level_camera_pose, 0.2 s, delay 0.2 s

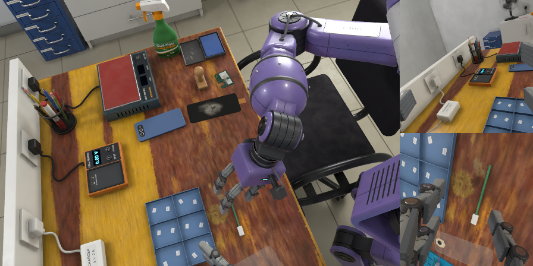R -28 844 346, -40 90 -15, 88 43 22, 65. L -141 679 132, -66 7 75, 75 5 66, 128. Camera 935, -12 84 53, 99 14 0
R493711336460590485588543522065 L465670283434507575575505566128

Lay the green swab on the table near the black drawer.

R497704338439576476574565516070 L465670283434507574575505566128
